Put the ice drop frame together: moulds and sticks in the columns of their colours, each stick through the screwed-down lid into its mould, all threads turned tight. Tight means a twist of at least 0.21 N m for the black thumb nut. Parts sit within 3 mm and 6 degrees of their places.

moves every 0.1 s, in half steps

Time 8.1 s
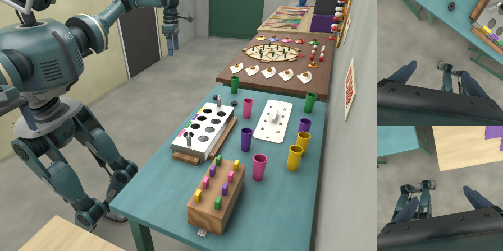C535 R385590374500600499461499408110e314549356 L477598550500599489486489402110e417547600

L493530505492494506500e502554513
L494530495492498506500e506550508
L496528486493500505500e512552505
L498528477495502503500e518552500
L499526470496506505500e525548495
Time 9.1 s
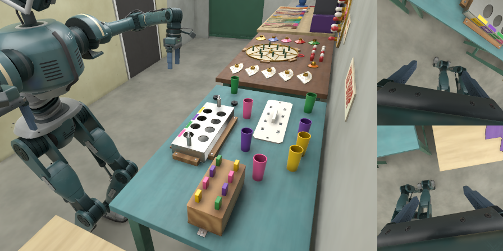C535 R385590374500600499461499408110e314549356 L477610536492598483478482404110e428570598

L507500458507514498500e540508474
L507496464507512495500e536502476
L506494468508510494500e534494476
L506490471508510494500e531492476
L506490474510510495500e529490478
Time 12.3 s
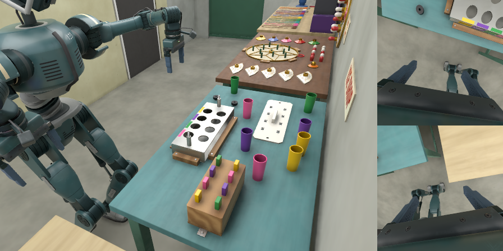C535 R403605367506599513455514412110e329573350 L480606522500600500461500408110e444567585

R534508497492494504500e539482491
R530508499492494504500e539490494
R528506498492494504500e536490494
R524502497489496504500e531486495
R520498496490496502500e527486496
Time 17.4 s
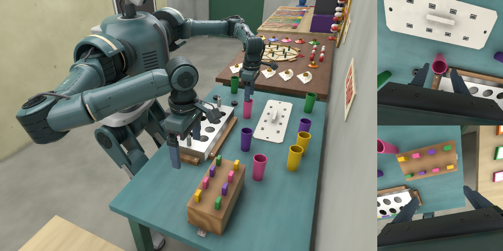C535 R492606377500600500457500410110e421567362 L557631490500600500456500410053e550575564

hold
L499522502
L497544503
L499548504
L499540502
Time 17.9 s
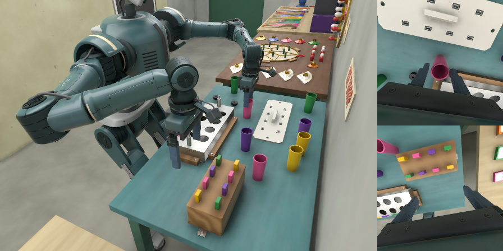C535 R492606377500600500457500410110e421567362 L556639491500600500456500410053e549579565

L500524500
hold
hold
L500500500
L500500500500500500485
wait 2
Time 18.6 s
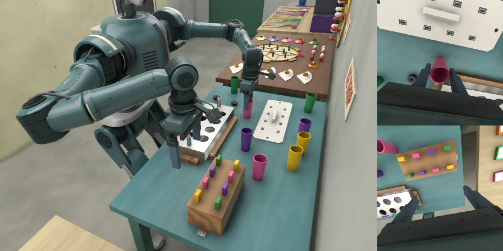C535 R492606377500600500457500410110e421567362 L556641491500600500456500410042e549580565

hold
L501498498
L504486495500500500495
L505474488
L495462469
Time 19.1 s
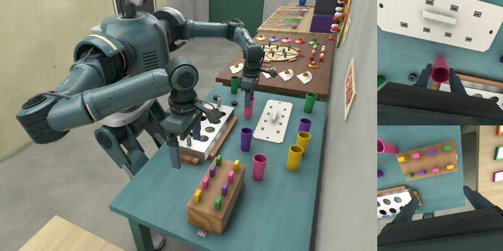C535 R492606377500600500457500410110e421567362 L557638489500600500456500410041e549579564

L477458449
L457460437
L439464433e511480431
L427468435e507484427
L421472438e503490426
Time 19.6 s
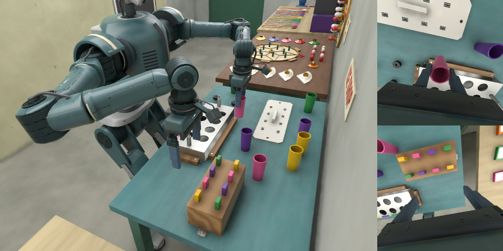C535 R492606377500600500457500410110e421567362 L542627471500600500456500410041e552575547

L418476439498500499500
L419480441
L415482443
L413484447
L412484449
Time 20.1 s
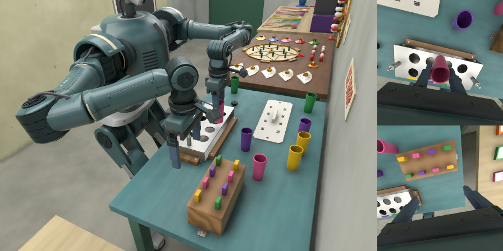C535 R492606377500600500457500410110e421567362 L519622455500600500456500410041e551573525

L410486452
L408492456
L410496463
L422502478
L438506489e475494458
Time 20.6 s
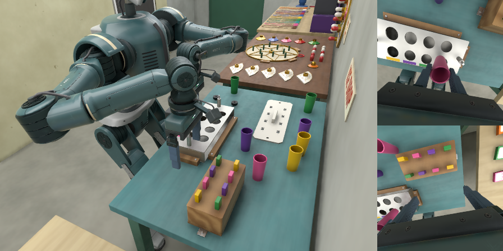C535 R492606377500600500457500410110e421567362 L495621445500600500456500410041e542573504

L463514497e485498477
L486520501500502500500e494510492
L497514503
hold
L500500500
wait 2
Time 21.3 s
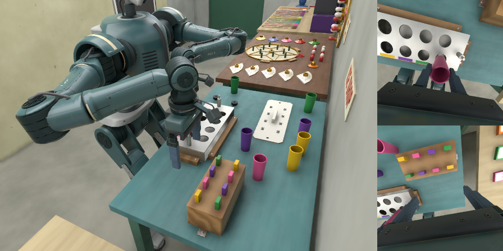C535 R492606377500600500457500410110e421567362 L492623445500600500455500411041e541574501

L498518499
L494538498
L495558496
L498570499
L500558500
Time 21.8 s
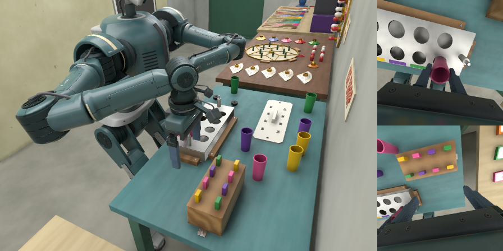C535 R492606377500600500457500410110e421567362 L491635444500600500455500411041e540580501

L500536500
L500516500
hold
hold
L500500500
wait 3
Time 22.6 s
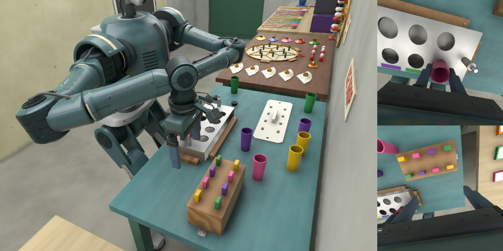C535 R492606377500600500457500410110e421567362 L491640444500600500455500411041e539583502

L500500500500500500512
hold
hold
hold
L500492500
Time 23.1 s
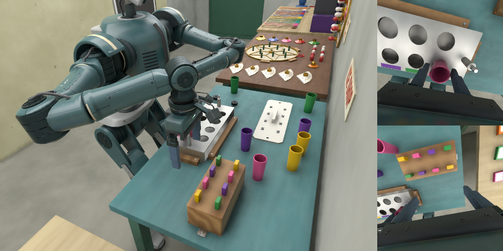C535 R492606377500600500457500410110e421567362 L491640445500600500455500411053e539583502

L500476500
L502462504
L507456514
L518460531
L536468560
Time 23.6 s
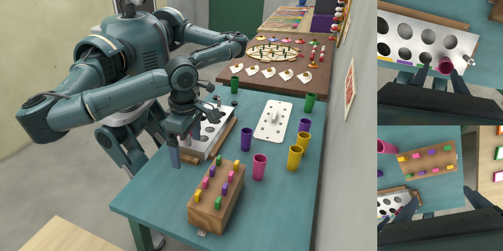C535 R492606377500600500457500410110e421567362 L494630450500600500455500411053e542578505

L549478581
L554486593
L556490595
L554492593
L555494596e517490622
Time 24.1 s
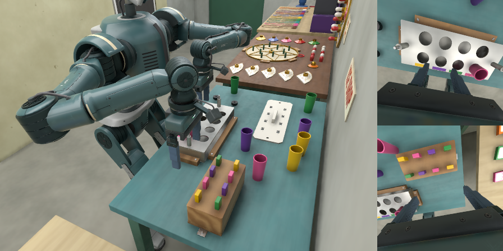C535 R492606377500600500457500410110e421567362 L509626475500600499455499411053e552577533

L555496596e506488629
L556498595e494488631
L556500595
L556498595
L555498596
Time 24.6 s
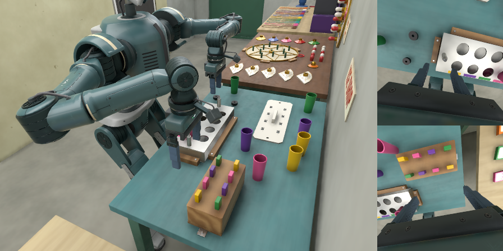C535 R492606377500600500457500410110e421567362 L524625502500600499455499411053e548574570

L553502595
L554504593502498501500
L556502595
L556502595
L556506595
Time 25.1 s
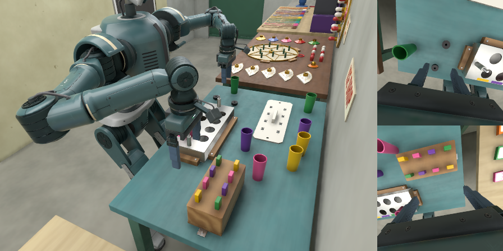C535 R492606377500600500457500410110e421567362 L538626528500600499456499410053e527571600

L556508595
L553508589
L546510579
L536514560
L520520532502500501500
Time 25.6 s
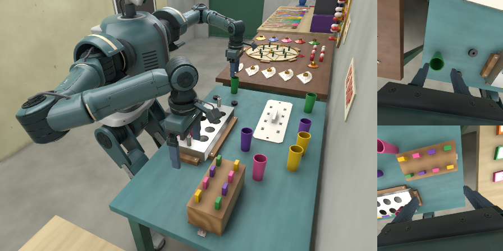C535 R492606377500600500457500410110e421567362 L550629550500600500456500410053e510568612

L508520512
L503512503
hold
hold
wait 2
L502520501
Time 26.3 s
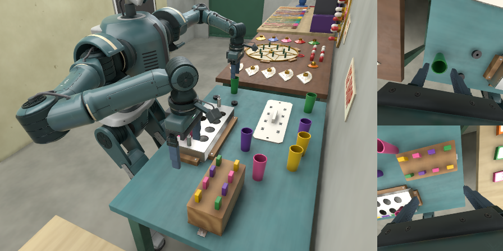C535 R492606377500600500457500410110e421567362 L551632550500600500456500410053e510568612

L500540503
L500544503
L502536501
L501522498
hold
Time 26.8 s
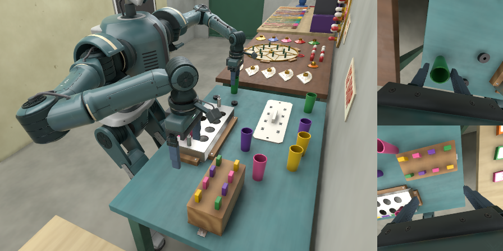C535 R492606377500600500457500410110e421567362 L551641551500600500456500410053e511569612

hold
hold
L500498500500500500484
hold
hold
hold
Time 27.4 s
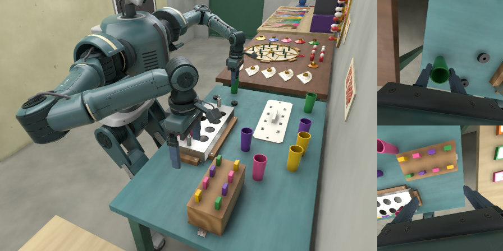C535 R492606377500600500457500410110e421567362 L551641551500600500456500410041e512569612

hold
hold
L500490500
L498472499
L490450487
L478432468
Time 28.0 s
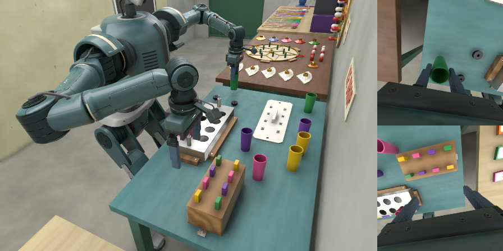C535 R492606377500600500457500410110e421567362 L550633549500600500456500410041e511568612

L469428447
L459436431
L453448423500502500500e561502460
L449458418e571498447
L449466415500500500500e578496433
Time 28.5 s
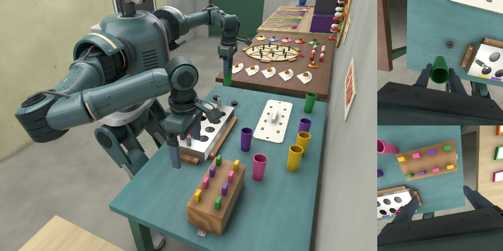C535 R492606377500600500457500410110e421566362 L538618528500600500455500411041e524569603

L449472412e581496420
L446476409e582494404
Re499500502 L446482409498500499500e574490395
L449484409e564490384
L449488409e552486377
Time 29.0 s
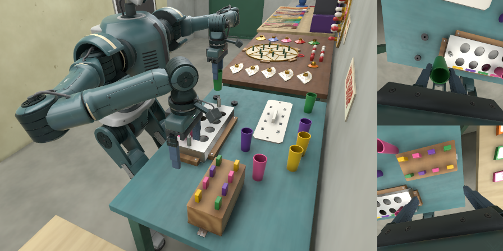C535 R492606377500600500457500410110e421567362 L523612502500600500455500411041e546567576

L446492407
L444496408
L444500408
L447504408
L446510407
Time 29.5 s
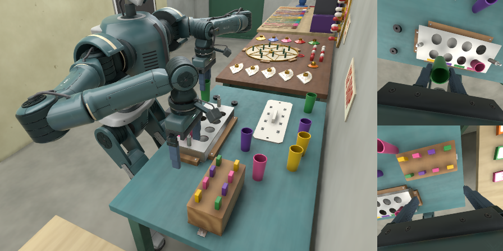C535 R492606377500600500457500410110e421567362 L509612476500600501456500410041e553564540

L447520408
L452532417
L460548432
L474552454
L490544478
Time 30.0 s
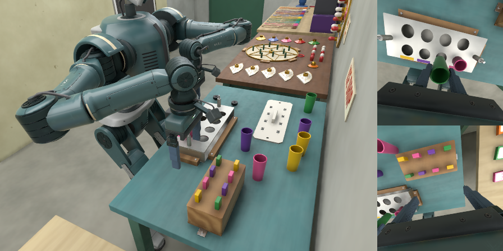C535 R492606377500600500457500410110e421567362 L498622458500600500456500410041e548568515

L498530493
hold
hold
hold
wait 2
L500516500
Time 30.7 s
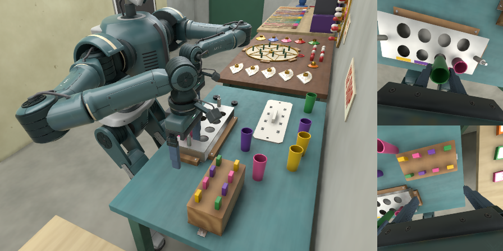C535 R492606377500600500457500410110e421567362 L498625458500600500455500410041e547570514

L500534500
L500552500
L500560500
L500550500
L500532500
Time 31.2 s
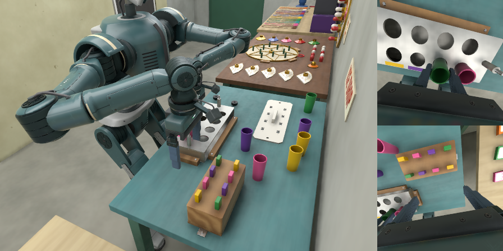C535 R492606377500600500457500410110e421567362 L498638458500600500455500411041e547578515

L500516500e500500500
hold
hold
hold
L500500500500500500512
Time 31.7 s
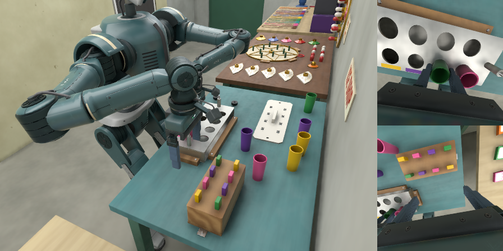C535 R492606377500600500457500410110e421567362 L498640458500600500455500411041e547578515

hold
hold
hold
L500490500
L500470500
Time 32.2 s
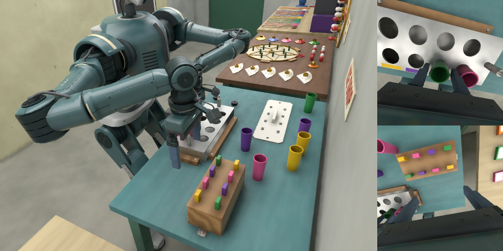C535 R492606377500600500457500410110e421567362 L498639458500600500455500411053e547577515

L507460498
L515460495498500499500
L539468486497502497500
L572478474497504495500
L592484466496506492500
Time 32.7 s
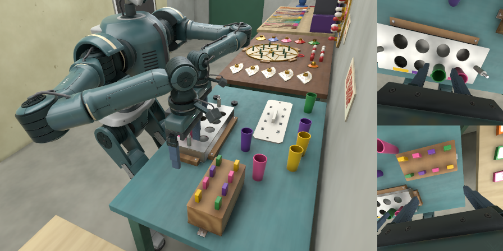C535 R492606377500600500457500410110e421567362 L507630455502600498454499411053e549572518

L603488462495508490500
L607490460492510491500
L607492460491510489500e505484515
L606492459492508488500
L606494459492508488500
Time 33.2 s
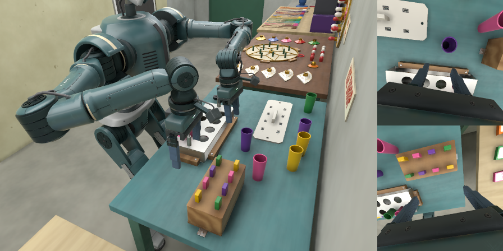C535 R492606377500600500457500410110e421567362 L537628445511599491447499415053e550569522

L606494459490510487500
L605496460490510487500
L606496459492510488500e496498486
L606498459492510488500e491500479
L604500457491510489500e491506471
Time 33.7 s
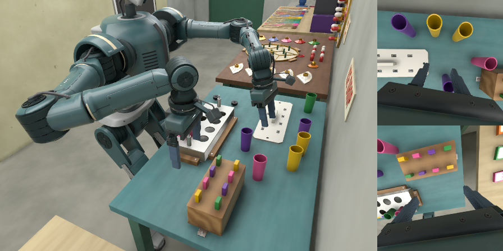C535 R492606377500600500457500410110e421567362 L567626435522596483439499421053e549569519

L604502457491508489500e487508460
L596504461492508491500
L584506463494506492500
L560514472495504493500
L531522485
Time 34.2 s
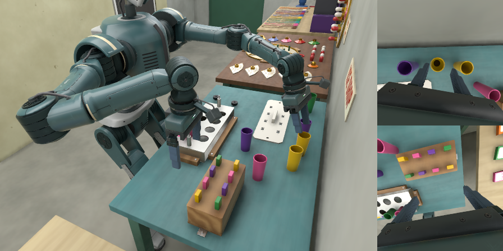C535 R492606377500600500457500410110e421567362 L591629426528593476434500425053e544572507

L511520493
hold
hold
hold
hold
hold
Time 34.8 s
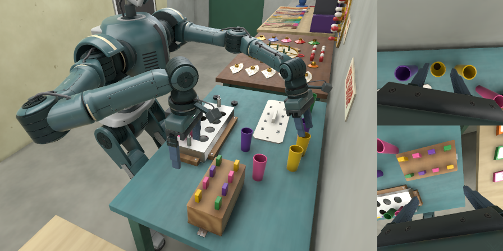C535 R492606377500600500457500410110e421567362 L593631425528593475434500425053e543574505

L504522498
L507546501
L506550500
L503542500
L500524500
